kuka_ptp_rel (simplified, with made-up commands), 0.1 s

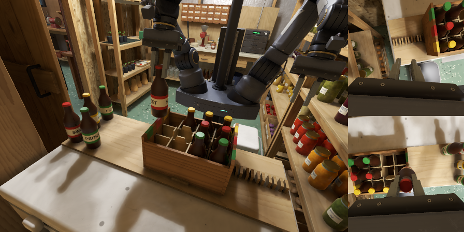R joints 13 26 46 84 -45 77 38, 518 -155 337, 26 0 -97, -1 -100 0, 26. L joints -13 -2 -13 110 -17 53 -12, 422 268 296, 33 -9 -94, -27 -96 0, 23. Torso joints 582. Base. Camera 979 64 500, -80 -28 -53, -36 93 5

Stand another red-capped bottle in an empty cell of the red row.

R: PTP_REL {A1 -2.36, A2 2.44, A3 0.90, A4 -0.41, A5 -2.01, A6 0.61, A7 3.54}
R: GRIP(0.2)
